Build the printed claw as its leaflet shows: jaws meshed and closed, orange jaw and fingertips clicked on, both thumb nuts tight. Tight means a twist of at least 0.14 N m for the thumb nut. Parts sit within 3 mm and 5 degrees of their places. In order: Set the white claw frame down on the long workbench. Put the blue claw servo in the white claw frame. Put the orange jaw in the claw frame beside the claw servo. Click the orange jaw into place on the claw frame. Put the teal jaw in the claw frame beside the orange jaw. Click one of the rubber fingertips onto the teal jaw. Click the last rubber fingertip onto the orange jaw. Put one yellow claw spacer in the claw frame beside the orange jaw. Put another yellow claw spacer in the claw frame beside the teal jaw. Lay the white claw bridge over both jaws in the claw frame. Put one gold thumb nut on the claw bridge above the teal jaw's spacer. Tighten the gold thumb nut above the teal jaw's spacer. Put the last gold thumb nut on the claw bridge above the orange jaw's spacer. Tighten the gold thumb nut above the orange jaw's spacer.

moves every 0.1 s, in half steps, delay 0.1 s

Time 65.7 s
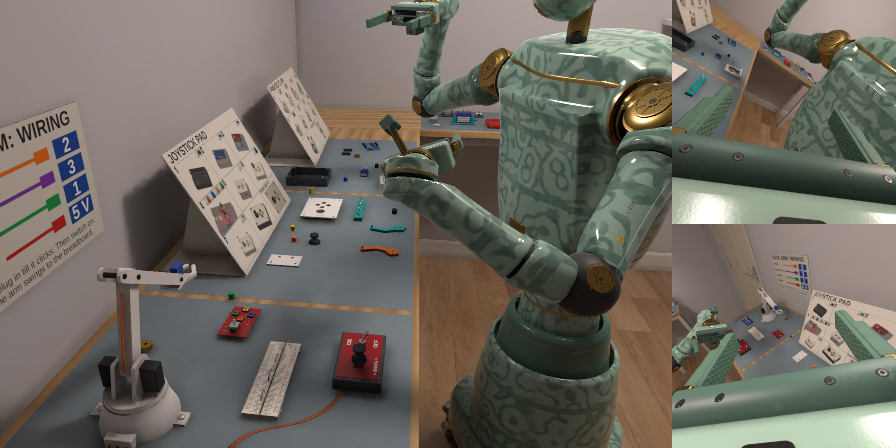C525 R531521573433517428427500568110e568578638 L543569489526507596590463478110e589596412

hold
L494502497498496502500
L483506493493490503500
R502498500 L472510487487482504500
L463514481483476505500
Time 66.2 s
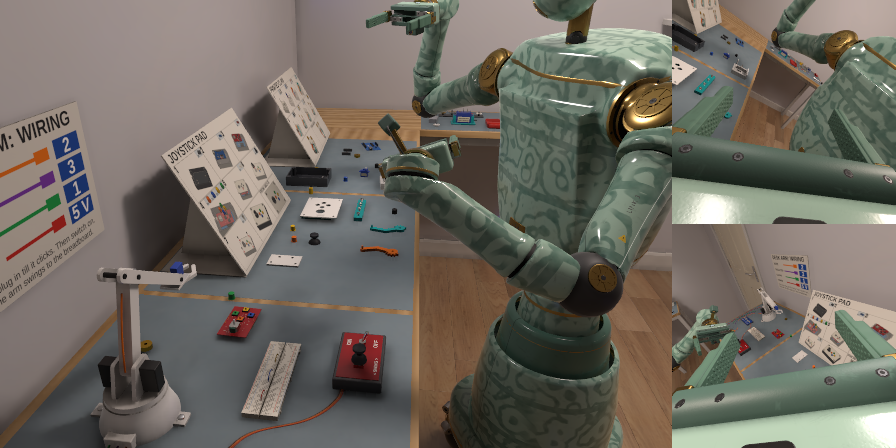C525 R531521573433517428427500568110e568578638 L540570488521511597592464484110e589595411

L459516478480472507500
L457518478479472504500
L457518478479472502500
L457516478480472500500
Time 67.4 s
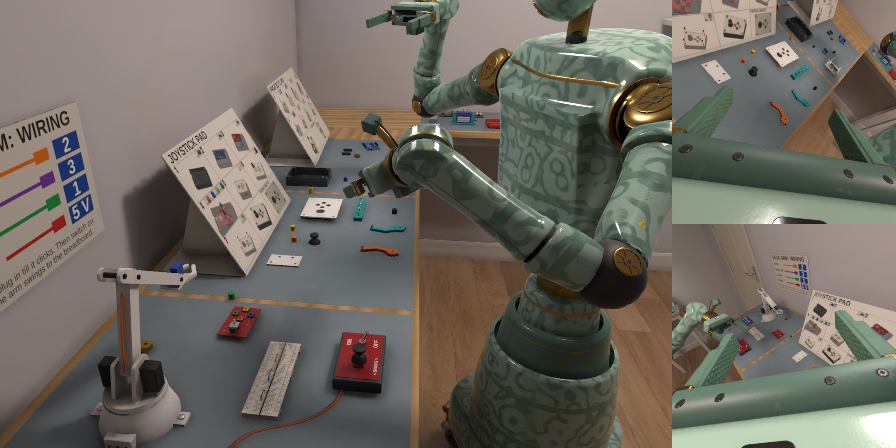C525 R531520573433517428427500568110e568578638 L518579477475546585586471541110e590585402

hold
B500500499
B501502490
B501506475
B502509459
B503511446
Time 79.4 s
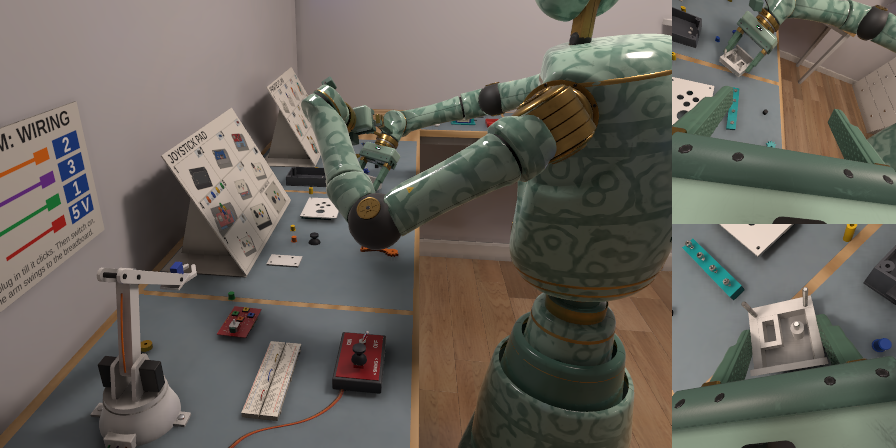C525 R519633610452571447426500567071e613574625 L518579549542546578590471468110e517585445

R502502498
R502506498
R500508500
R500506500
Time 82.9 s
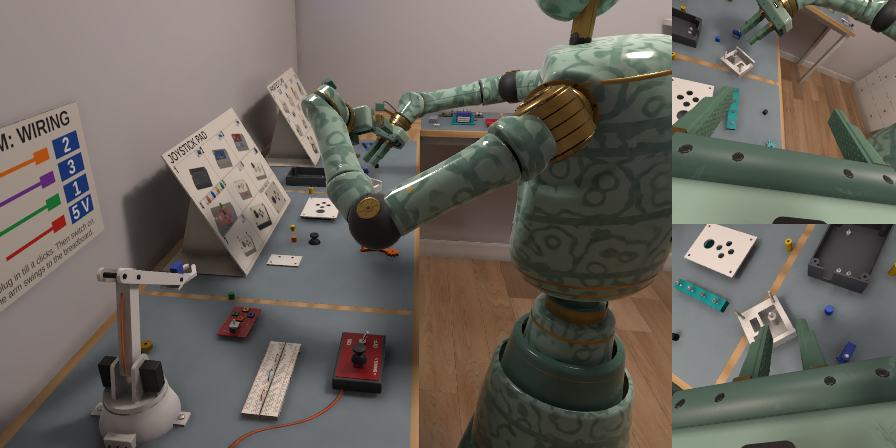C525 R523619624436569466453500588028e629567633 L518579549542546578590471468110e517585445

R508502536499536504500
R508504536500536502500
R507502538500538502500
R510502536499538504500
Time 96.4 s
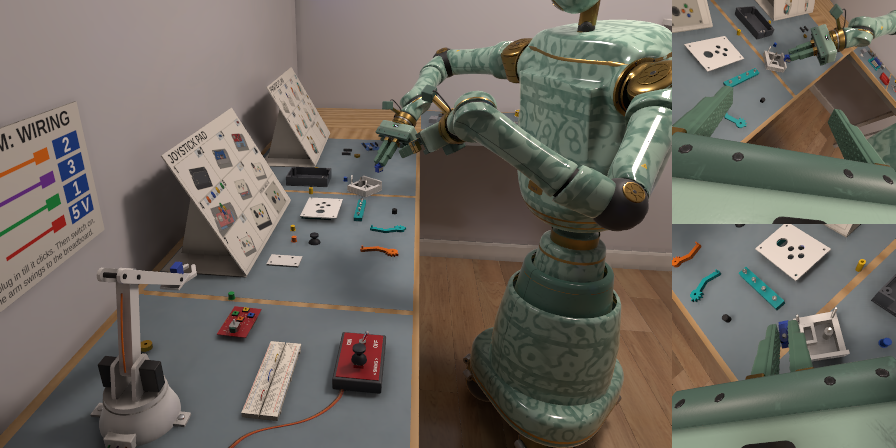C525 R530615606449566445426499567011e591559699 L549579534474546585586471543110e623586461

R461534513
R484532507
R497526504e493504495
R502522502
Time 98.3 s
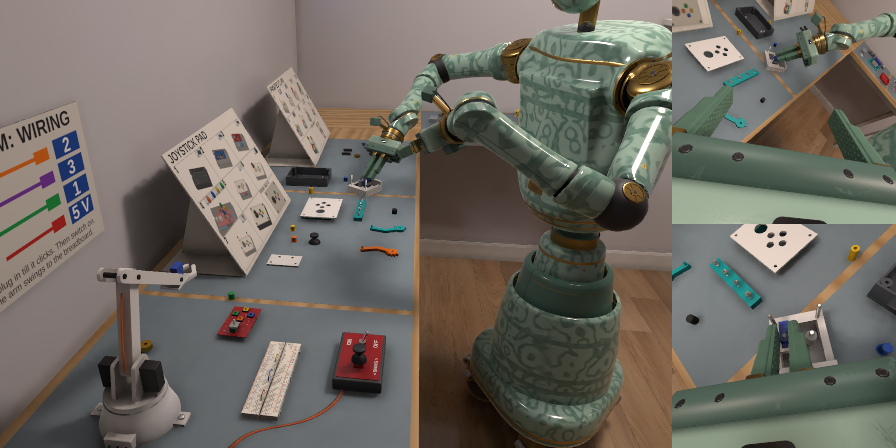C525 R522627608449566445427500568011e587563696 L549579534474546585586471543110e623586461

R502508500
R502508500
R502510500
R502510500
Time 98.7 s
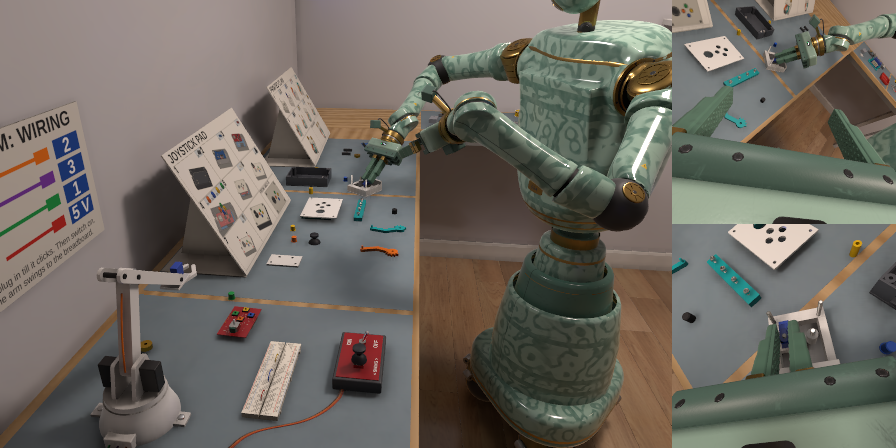C525 R522629608449566445427499568011e587564695 L549579534474546585586471543110e623586461

R500506500
R500504500
R502504500
R502504500
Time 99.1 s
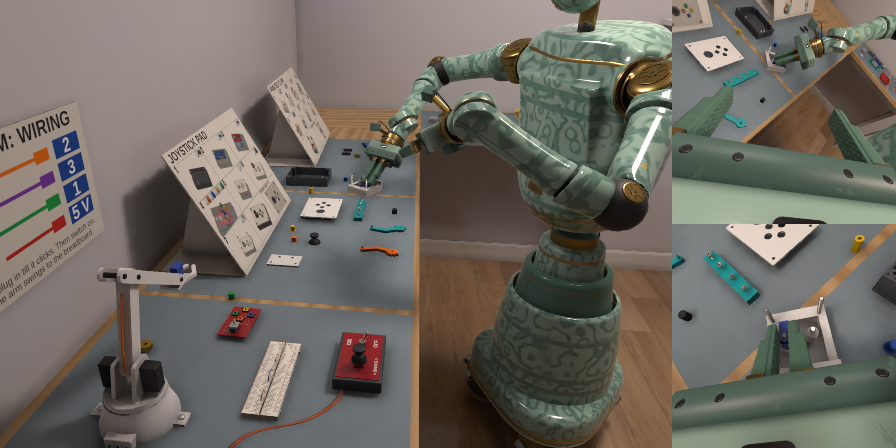C525 R522631608449566445427500568011e587565695 L549579534474546585586471543110e623586461

R500504500
R502506500
R502510500
R500500500500500500500
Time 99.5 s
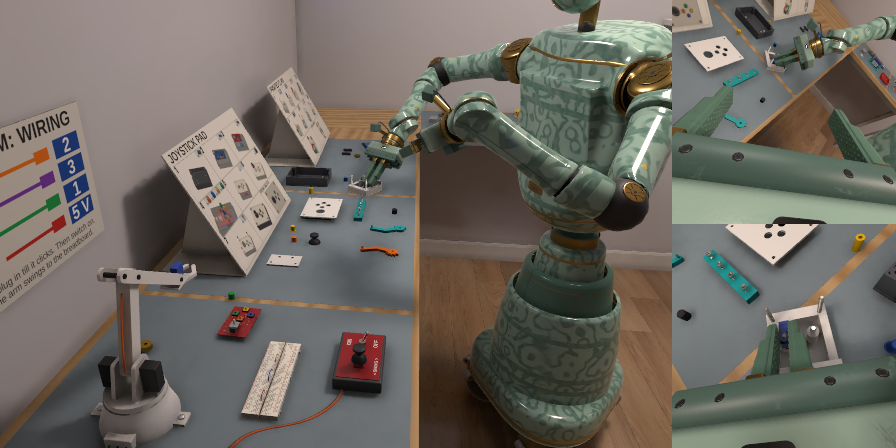C525 R522631608448565445427499568011e587566695 L549579534474546585586471543110e623586461

hold
R500500500
hold
hold
hold
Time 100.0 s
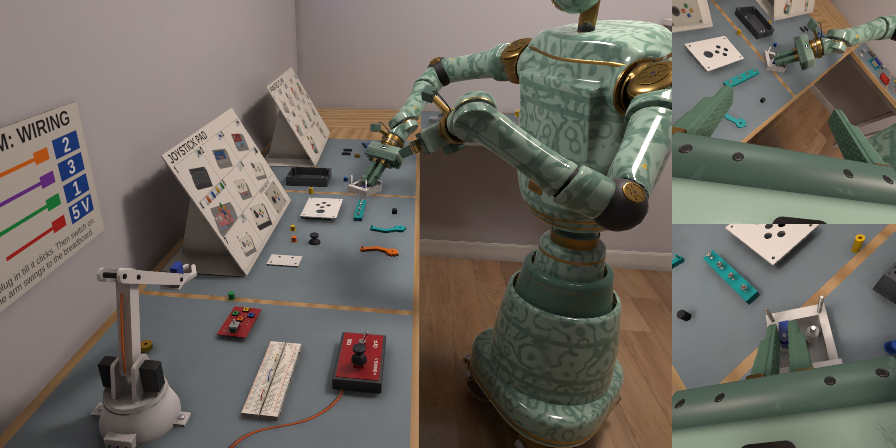C525 R522631608448565445427499568011e587566695 L549579534474546585586471543110e623586461

R502500500500500500510
R502500500502500498509
hold
R500494500500500500500
R500484502
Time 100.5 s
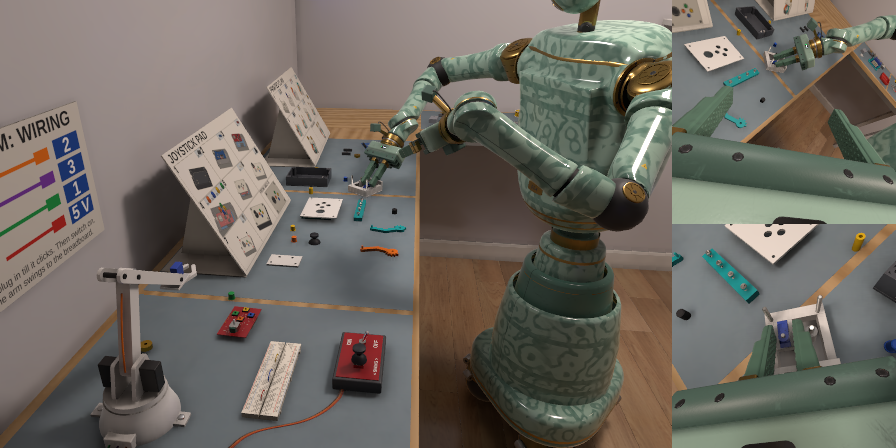C525 R522631608449566445427499568020e587566695 L549579534474546585586471543110e623586461

R502460502
R505436505
R517440517
R531466532
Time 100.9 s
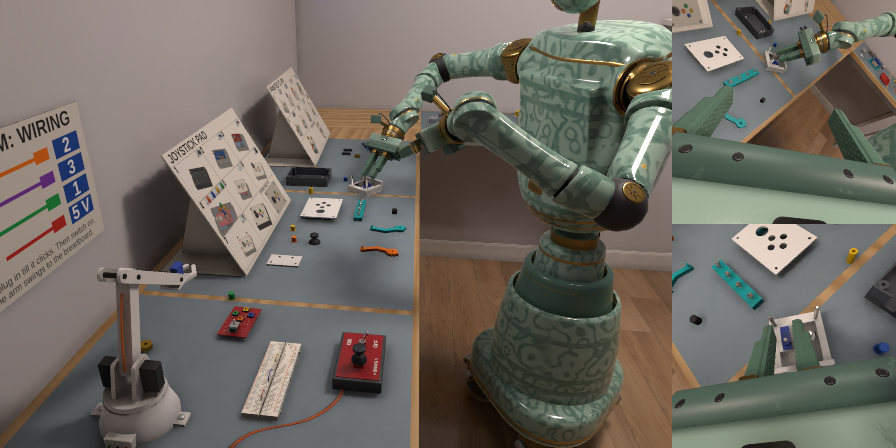C525 R523623609449566445427499568020e588562697 L549579534474546585586471543110e623586461

R527486529
R514496513
hold
hold
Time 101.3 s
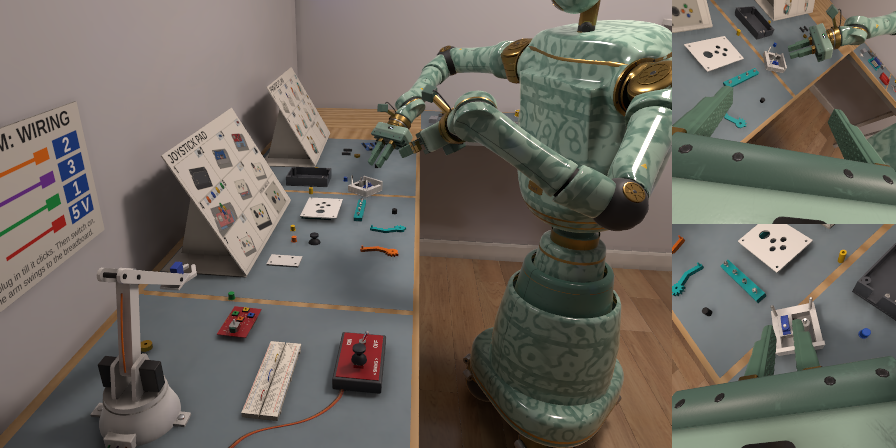C525 R528618614449566445426499568020e595558701 L549579535474546585586471543110e623586461

R504500501 L500502500500498500460
R518498499500492500500 L493520493496494501460
R535498496500482500500 L484542485489488504460
R552498493500474498500 L476564477485480505460
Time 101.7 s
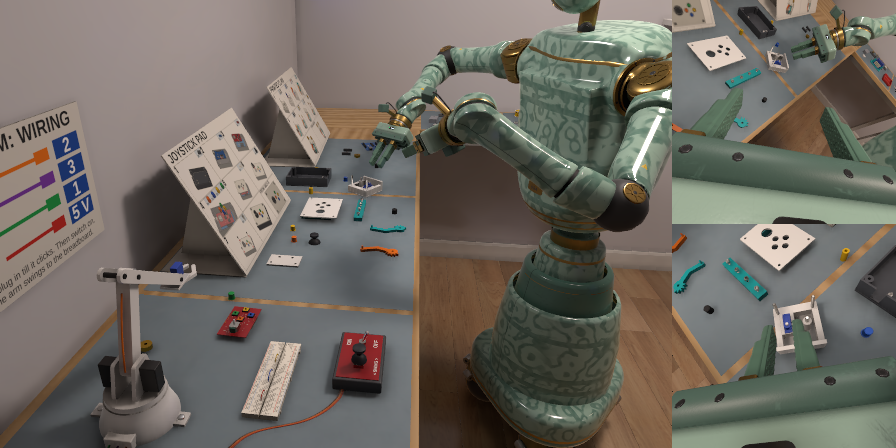C525 R529618614450566444425499566020e595557702 L548581534472547584585471545074e623586461

R564498493502468498500 L471578472483476505463
R569498492502464498500 L469584470481474505500
R571498491502462498500 L467586468479472504500
R573498491502462498500 L467586468479472502500
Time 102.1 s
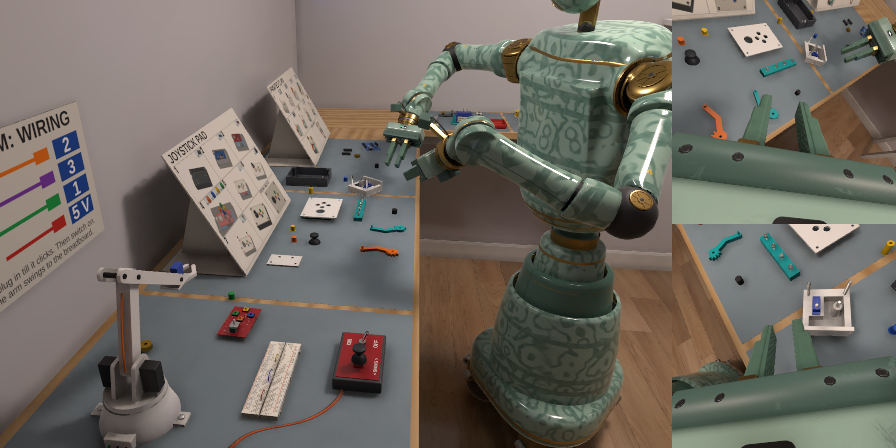C525 R543618613465568435412499547020e600555705 L542598528457556571577481561028e628590460

R573500491502462498500 L469586468479470502500
R572500493502464498500 L471584468480470500500
R572498493502464498500 L473578471480472498500e502526521
R572498493502462498500 L476562475484478499500
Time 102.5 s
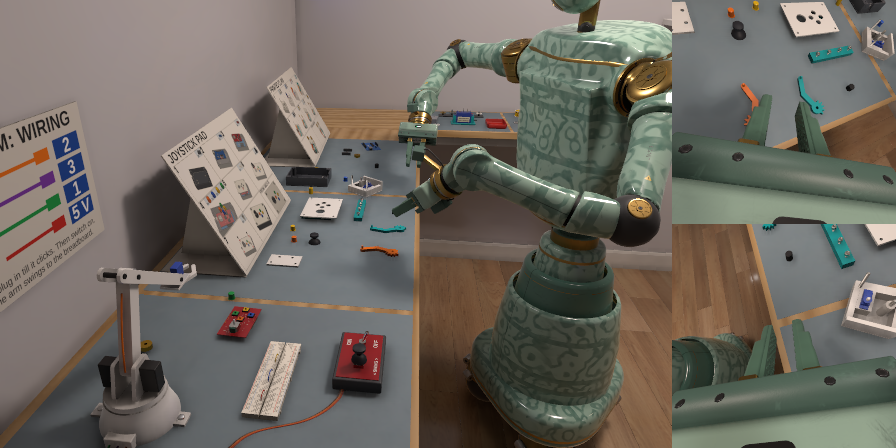C525 R559618611485569429402499520020e604553706 L535617521443565551562493578028e630594462

R570500495502464498500 L483548481488482500500
R560500495502468498500 L492526488
R545498496502476498500 L499508496498496500500
R527498497500486498500
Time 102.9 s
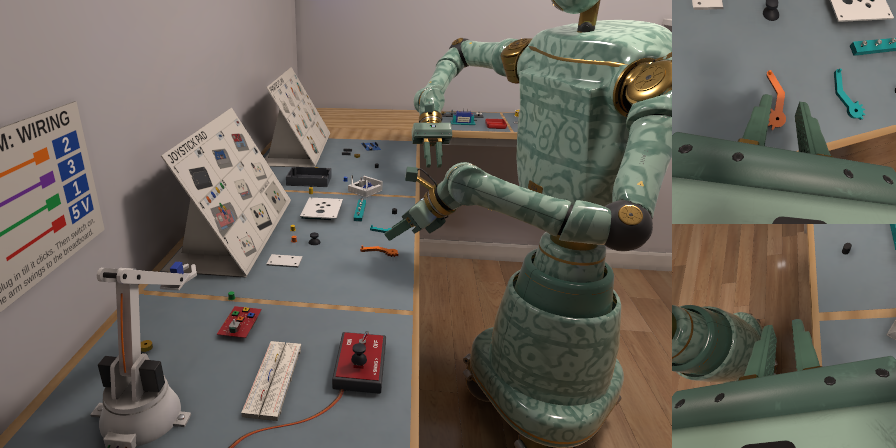C525 R573618610504570429400499494020e606552707 L531627517438569538552500586028e630598466

hold
hold
hold
L481510513
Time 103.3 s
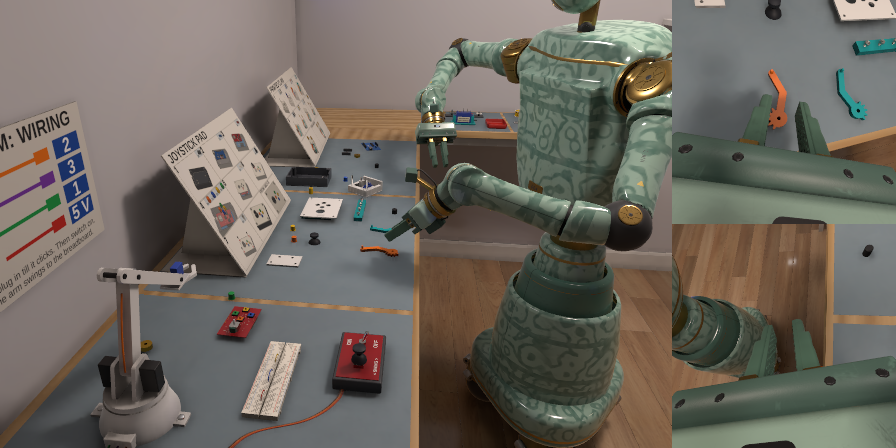C525 R576618609509570429401500488020e606552707 L531628517438569537551500586028e630598466

L465522522
L472528517498498500500
L486528508
L495526503
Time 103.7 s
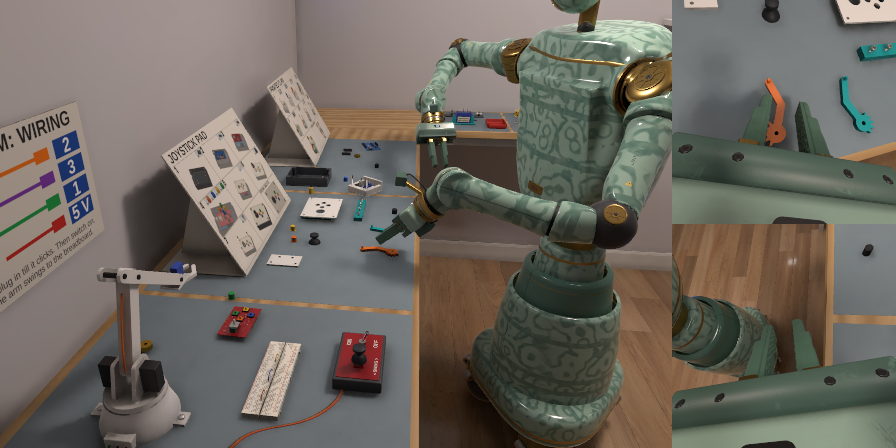C525 R576618610509570429401500488020e606552707 L526632520438569536551500586028e626600470

L500522500
L500516500
L502510500
L502506500
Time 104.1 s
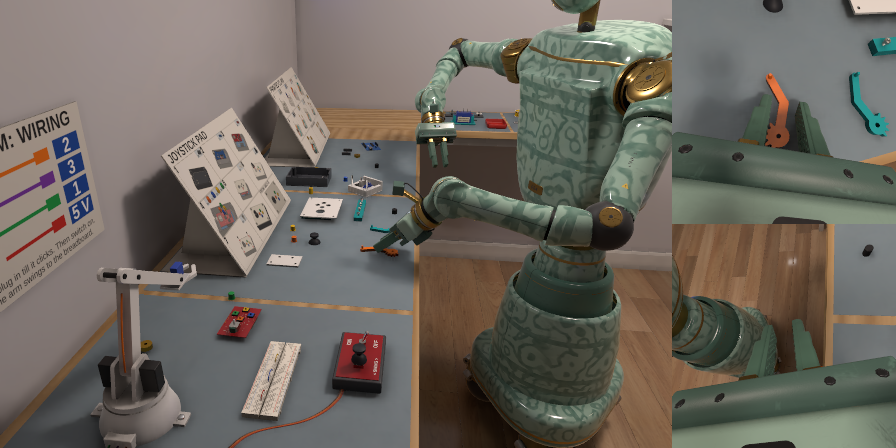C525 R576618609509570429401500488020e606552707 L525637521437569536550501586028e626601472

hold
L500500500
L500500500500500500472
hold
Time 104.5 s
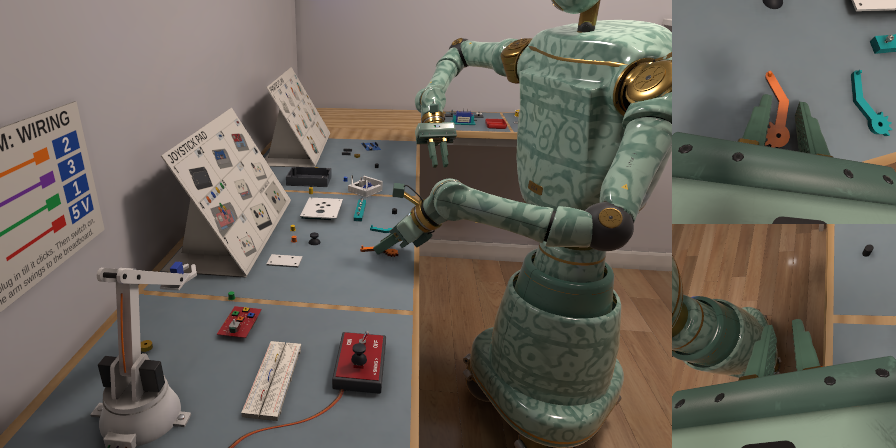C525 R576618609509570429401500488020e606552707 L525638521437569536550501586028e626602473

hold
hold
hold
hold
L506476503500504500500
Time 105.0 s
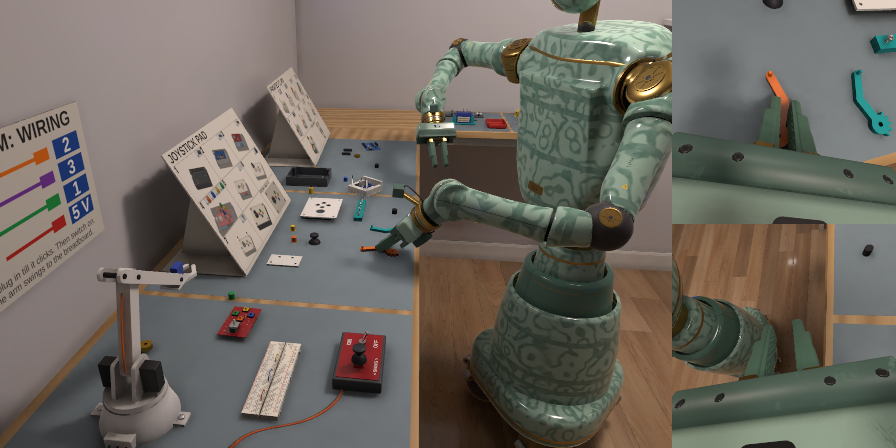C525 R576618609509570429401500488020e606552707 L525638521438569536550501586010e626602473

L513454506500508500500
L530448516500518500500
L546450525500528500500
L553452530500534500500
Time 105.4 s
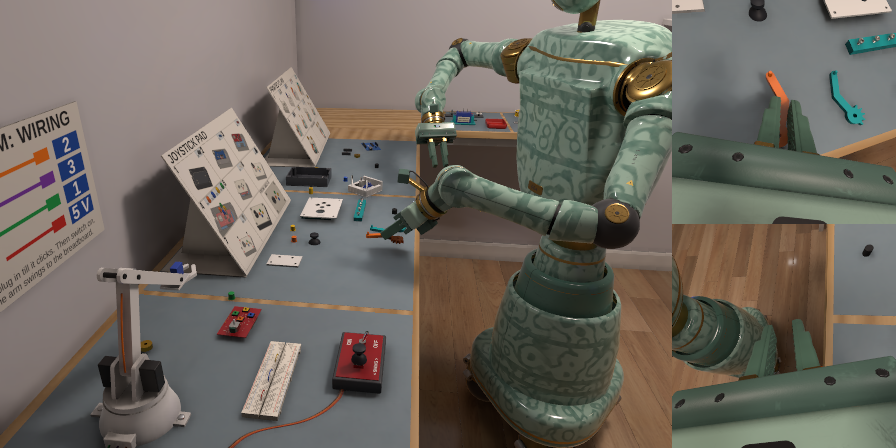C525 R576618609509570429401500488020e606552707 L530629523441569542558501581010e626599469

L555456530500536498500
L557454531500536498500
L557454531500536498500
L558454529500536498500
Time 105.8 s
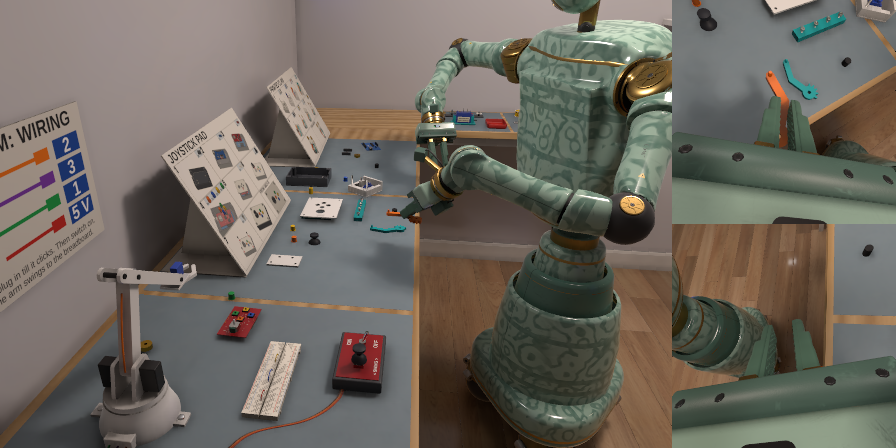C525 R576618609509570429401500488020e606552707 L542619529454570555577501563010e628593462

L554458528502532498500
L547462523502528500500
L536472517500522500500
L521484510500512500500
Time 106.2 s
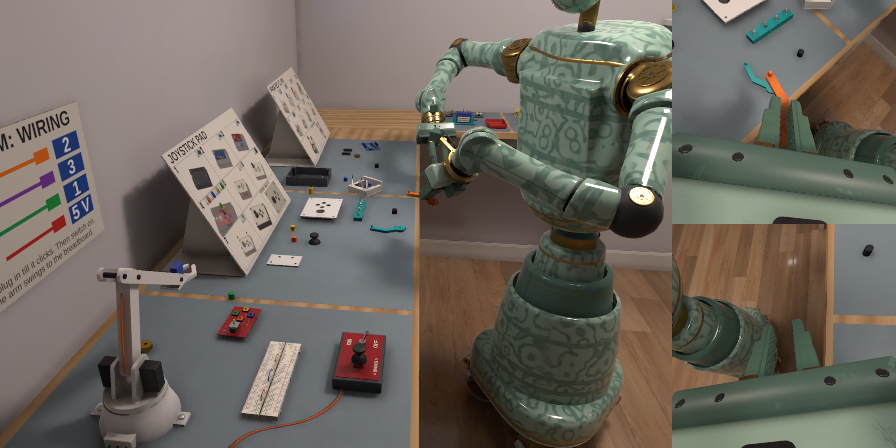C525 R576618609509570429401500488020e606552707 L553610535467569564589501545010e628588459

hold
hold
hold
B501500498
B504501492
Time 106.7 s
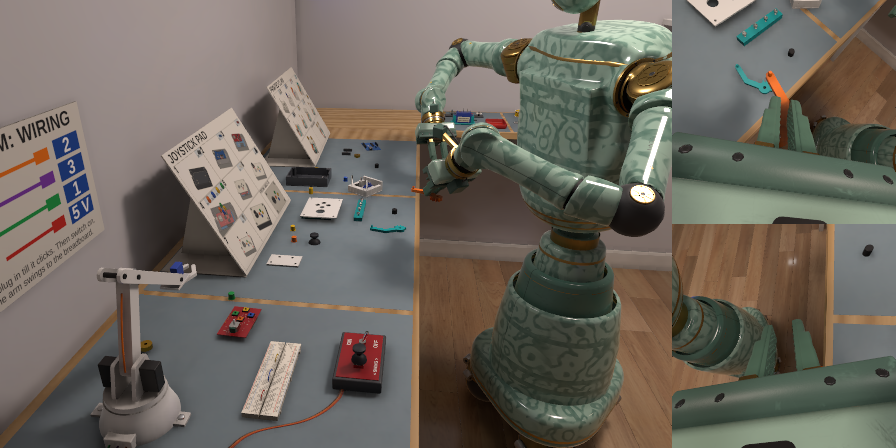C525 R576618609509570429401500488020e606552707 L554609535469569565591501542010e628587458

B509502483
B514503474
B518503467
B521503460
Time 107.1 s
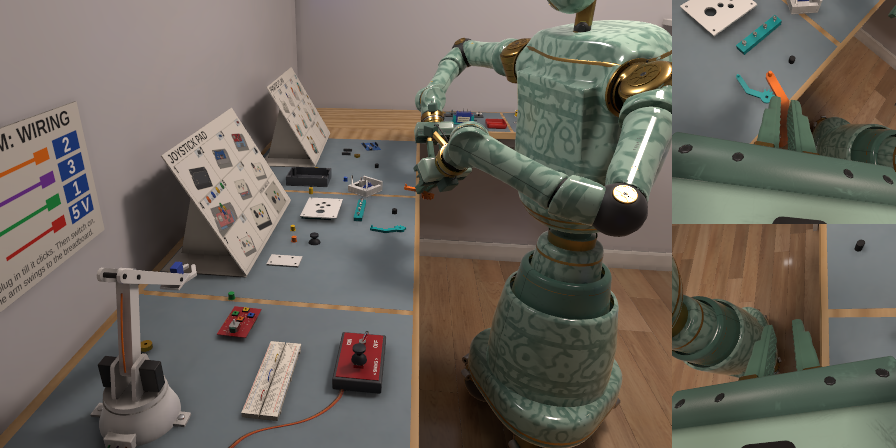C525 R575618612505570429400500493020e609552708 L549609539473569567593501537010e619587458

B524504455
B526505452
R500500500 B526504451
B526504451
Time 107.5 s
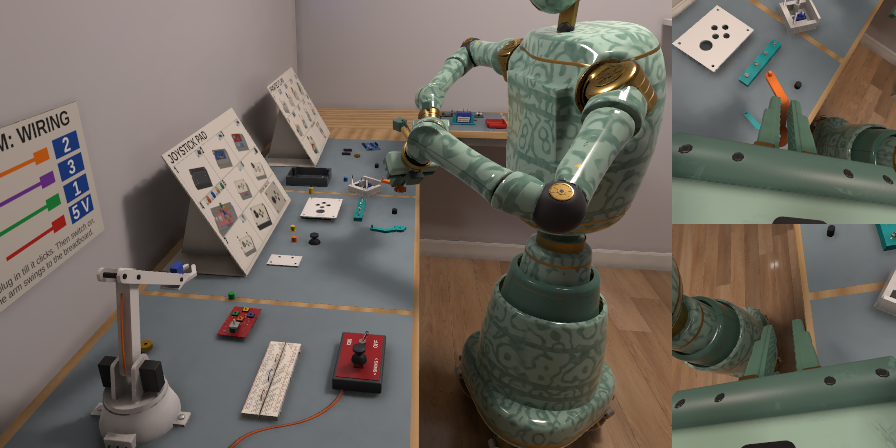C525 R570618620496570429400500506020e617552711 L535609551482569570597501524010e593587462

B525504452
B524504456
B521504462
B517503468
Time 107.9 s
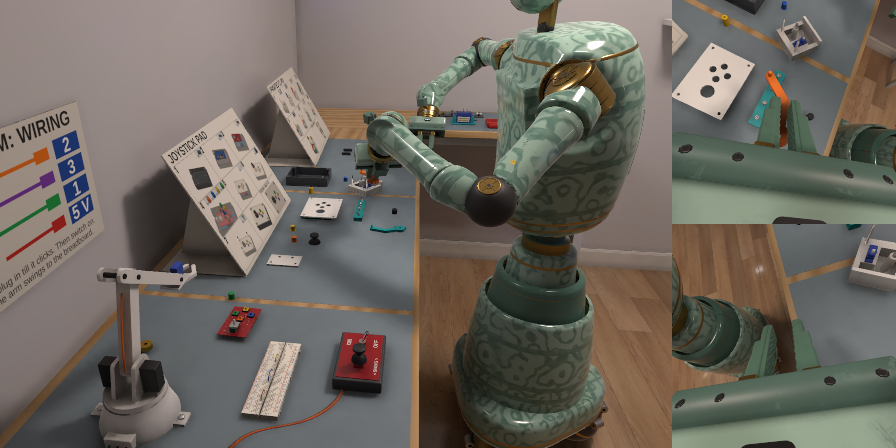C525 R567618630485570430402500521020e626552712 L522609567492569572599501510010e567587470

B512502476
B508502485
B504501493
B503502493
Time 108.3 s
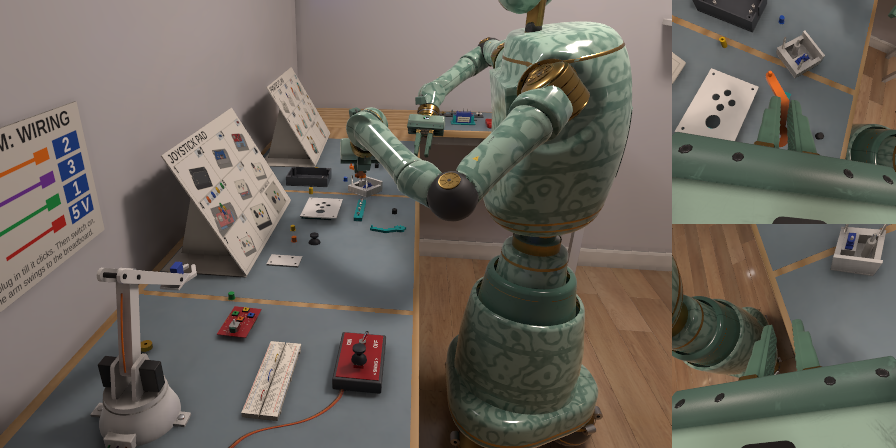C525 R565618635480570431404500528020e631552713 L516609575498569572600501503010e553587475

B507505484
B512508473
B517511463
B521513455
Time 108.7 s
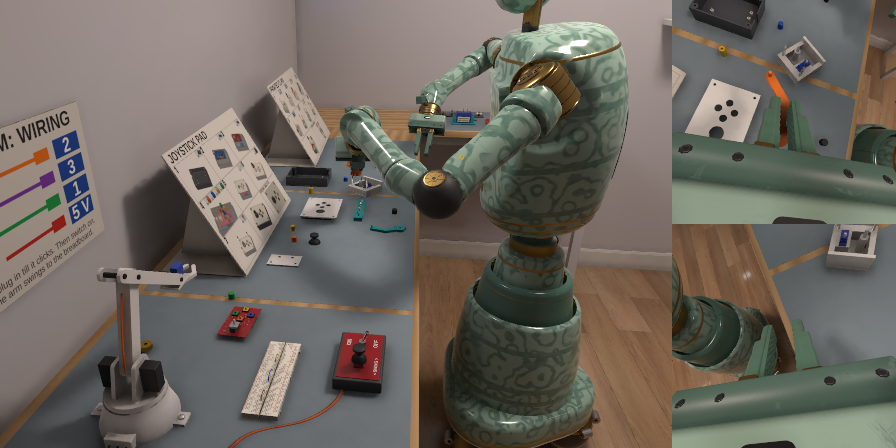C525 R565618637477570433406500533020e634552711 L513609580501569572600501498010e545587478

B524515448
B525516445
B526516444
B525516446
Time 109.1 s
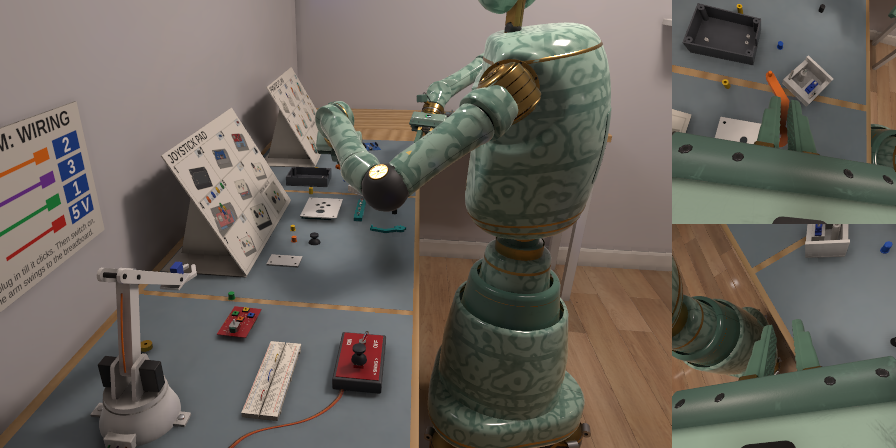C525 R565618642467570437412500547020e645552705 L504609594512569571598501482010e520587488

B523515450
B520513457
B516510465
B511507475
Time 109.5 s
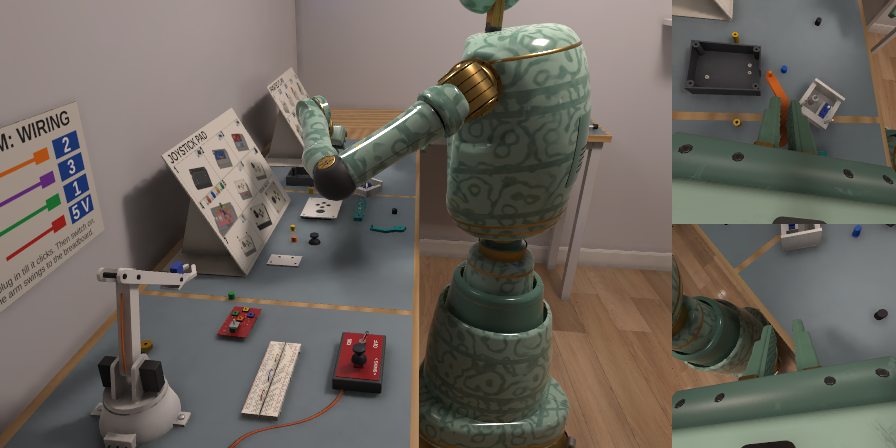C525 R565618648457570443420500560020e654552698 L498609610523569568595501467010e498587503

B506504486
hold
hold
hold
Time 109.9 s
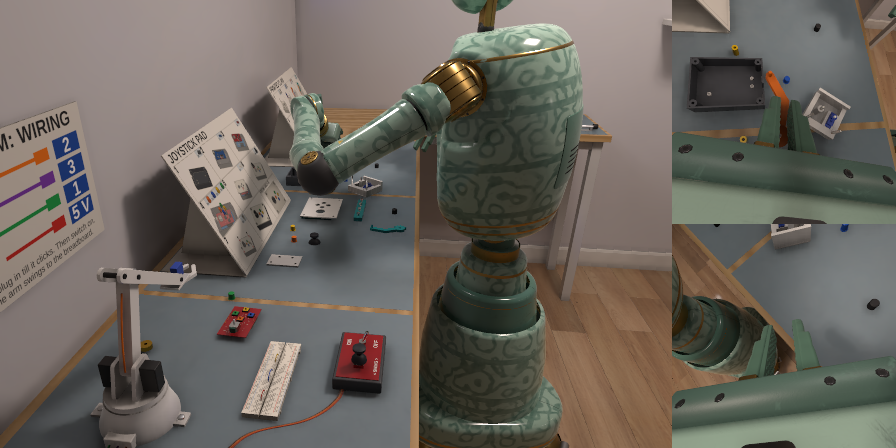C525 R566618650455570445423500564020e657552695 L497609615526569567593501463010e491587508

hold
L513504494500508500500
L528508489500516500500
L542514483500522500500
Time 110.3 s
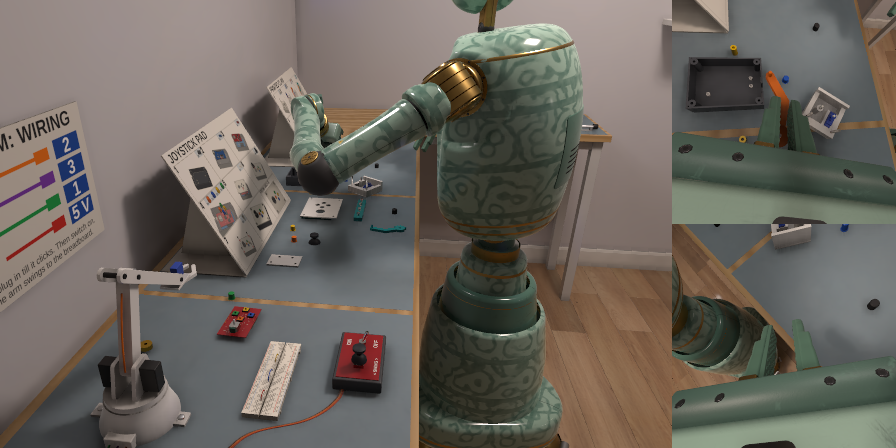C525 R566618650455570445423500564020e657552696 L498609614528569566592501461010e491587508

L551518479500528500500
L553520477500532500500
L553520477498532500500
L555520476498532500500
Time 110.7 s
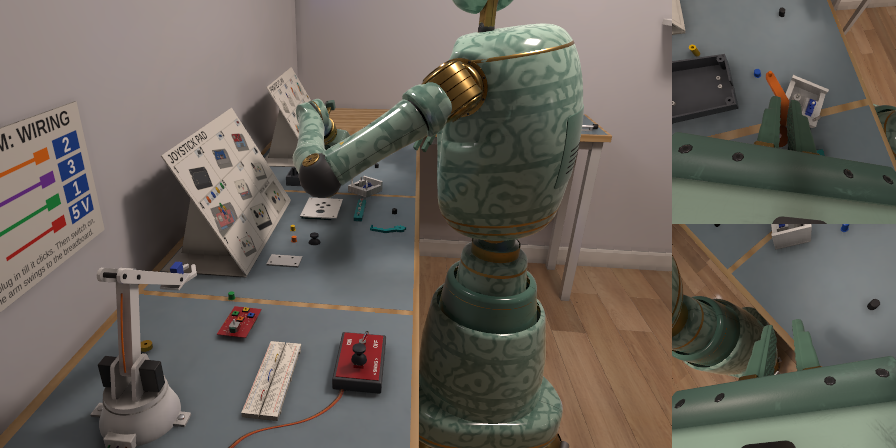C525 R566618650455570445423500564020e657552696 L506613611538569561584501446010e492588506

L555518476500532498500
L553518475500532498500
L549518476498530500500
L540516481500524500500
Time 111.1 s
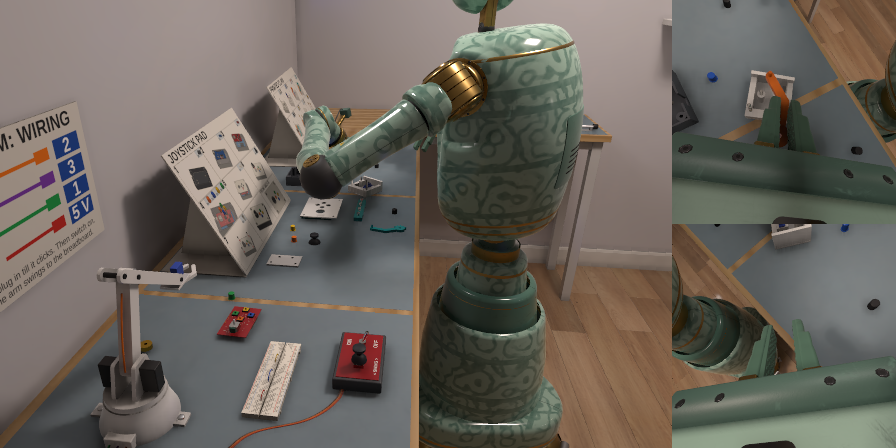C525 R566618650455570445423500564020e657552696 L520618604554569548566501425010e493588506

L531512485500518500500
L518504491500510500500
L507500497
hold
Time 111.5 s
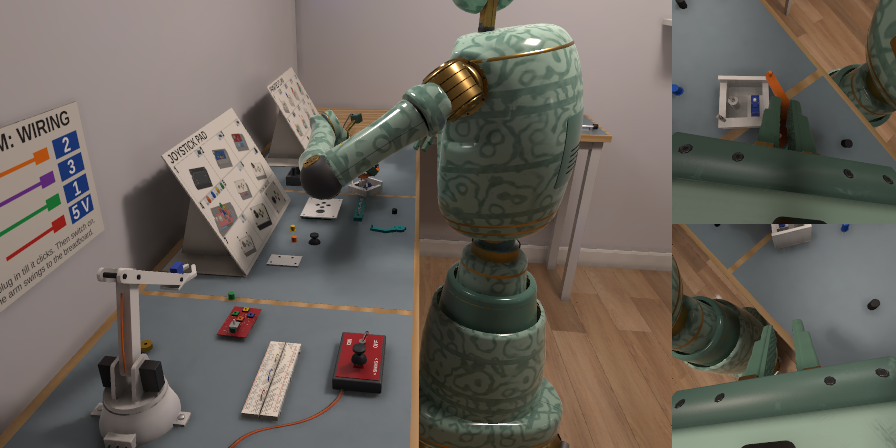C525 R566618650455570445423500564020e657552696 L527620601560569540555501416010e493589507

hold
L506500525
L513502549
L515506552
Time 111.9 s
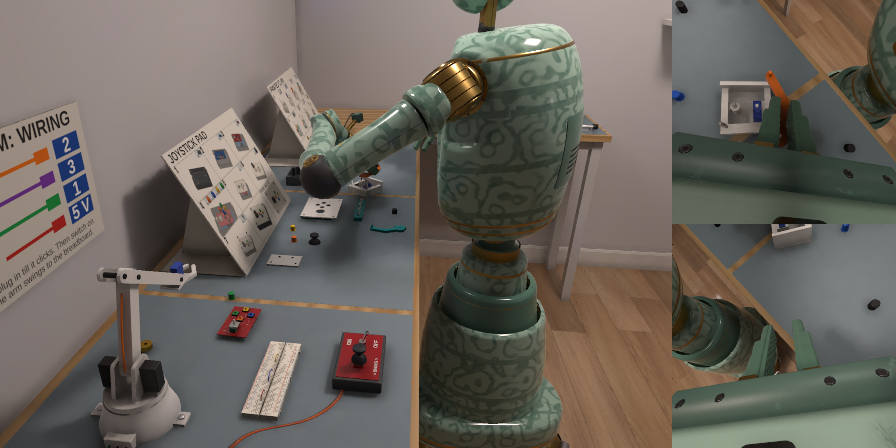C525 R566618650455570445423500564020e657552696 L528620605560569540555501416010e493589510

L514510545
L510514536500500502500
L507516526
L505518515500500500500
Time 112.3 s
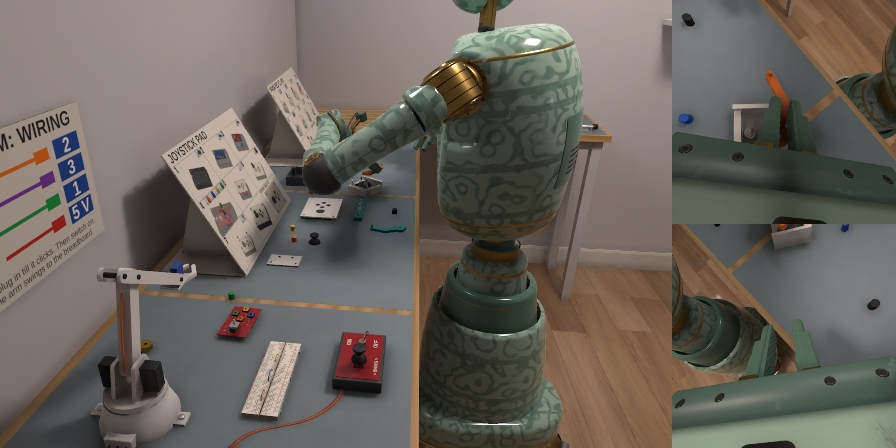C525 R566618650455570445423500564020e657552696 L531623614560570539554500416010e493592520

L503520507
L502516502
L500510500
L500506500
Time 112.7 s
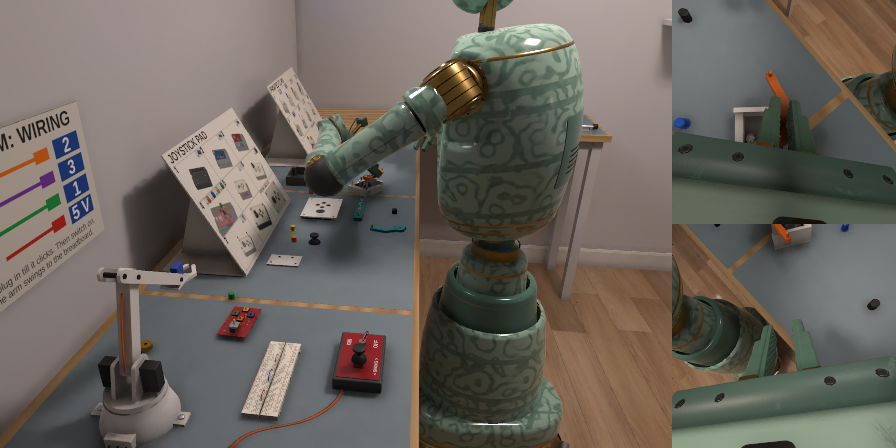C525 R566618650455570445423500564020e657552696 L531627616560569539554500416010e494593522

hold
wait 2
L500500498
L500502498
L502504498
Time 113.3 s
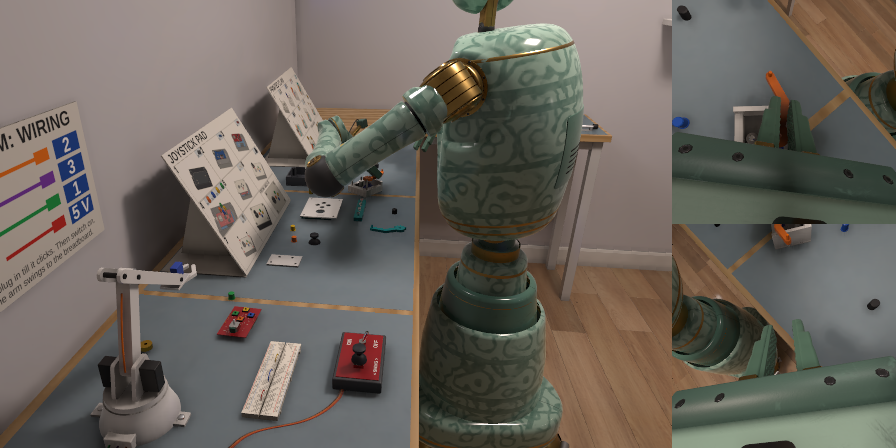C525 R566618650455570445423500564020e657552696 L531628616560570539554500416010e494594522

L502504498
L502504498
L500506498
L500506500
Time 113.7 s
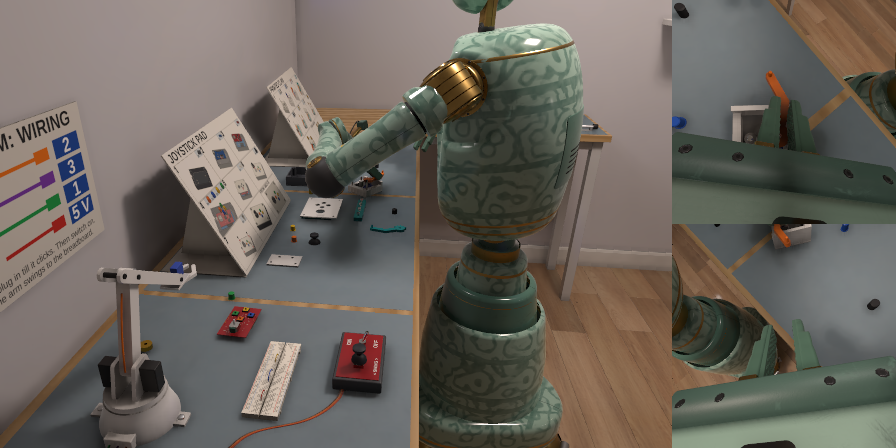C525 R566618650455570445423500564020e657552696 L531629616560570539554500416010e495594522

L500504500
L500504500
L500504498
L500500500
hold
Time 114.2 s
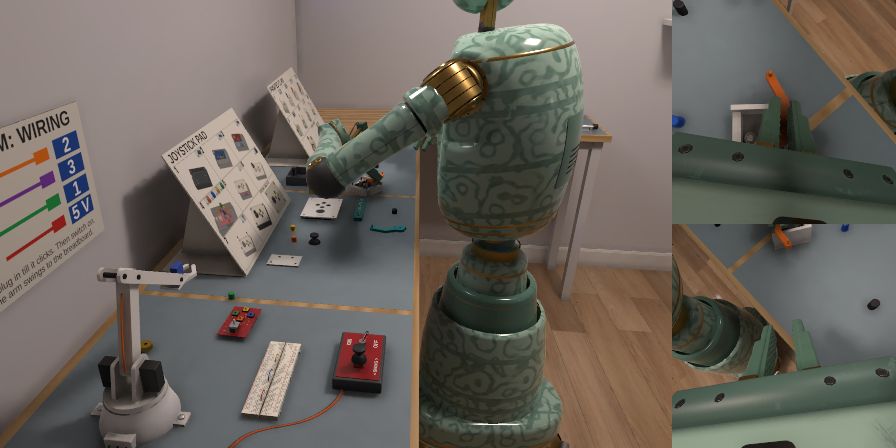C525 R566618650455570445423500564020e657552696 L531630616560569539554500416010e495595522

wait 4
L502500498
L502500498500500500510
L502500498500500500509
hold
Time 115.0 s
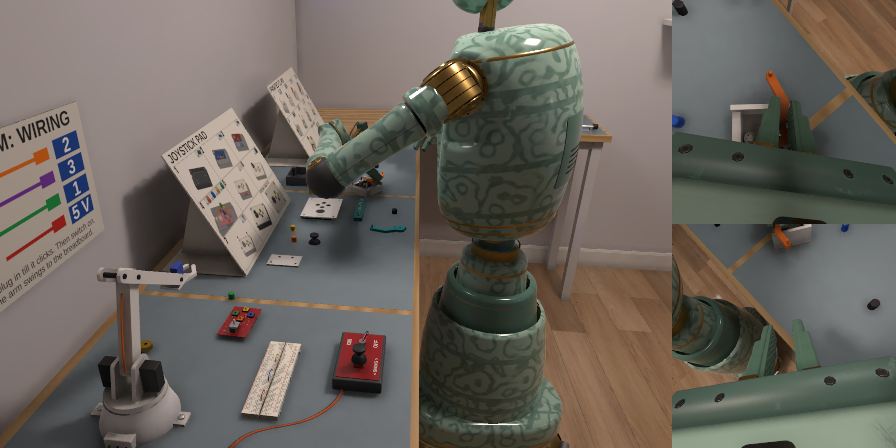C525 R566618650455570445423500564020e657552696 L531630616560570539554500416020e495595522

hold
L500496500
L500490500
L498482498
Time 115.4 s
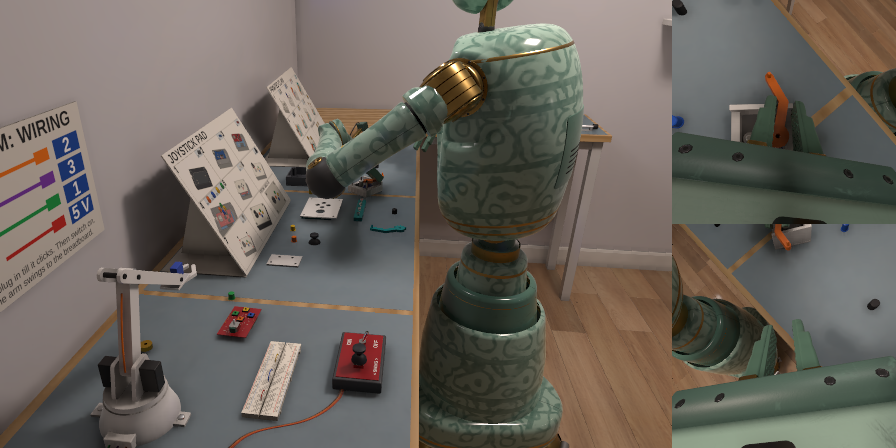C525 R566618650455570445423500564020e657552696 L531630616560570539554500416019e495595522

L495482495
L487486492500500500481
L480490486
L475496483
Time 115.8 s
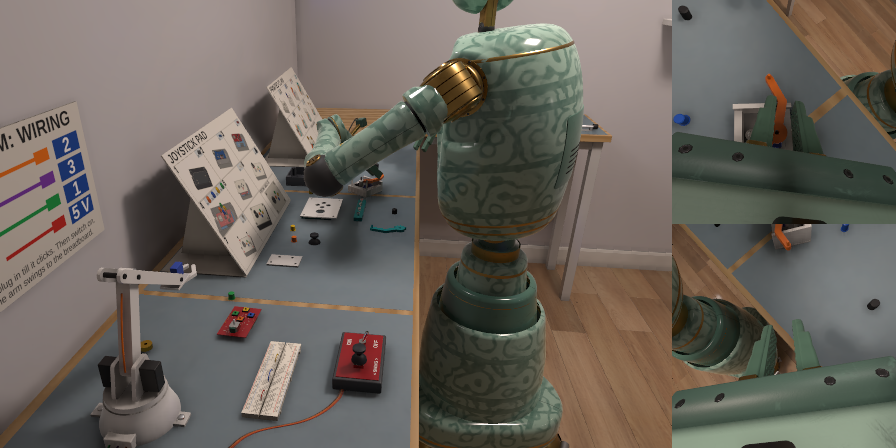C525 R566618650455570445423500564020e657552696 L530626615560570539555500416011e494593521

L482502487
L491506494
L496506497
hold
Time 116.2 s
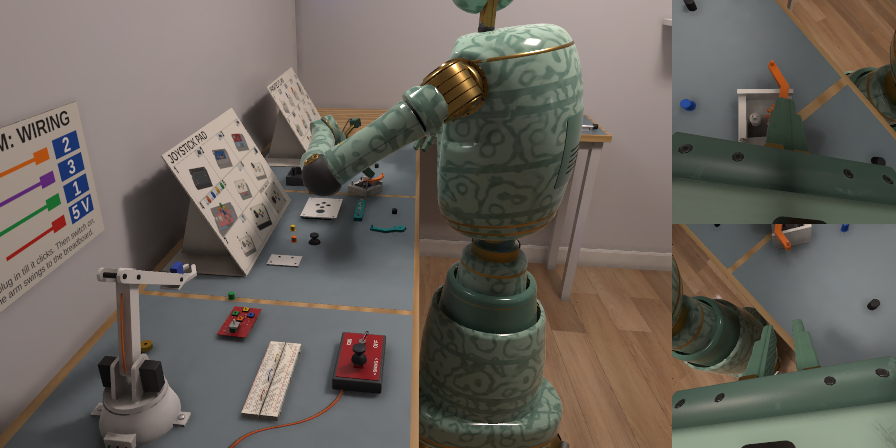C525 R566618650455570445423500564020e657552696 L526627612560570539555500416000e493592518

hold
hold
L500502500
L500506500
L500508500
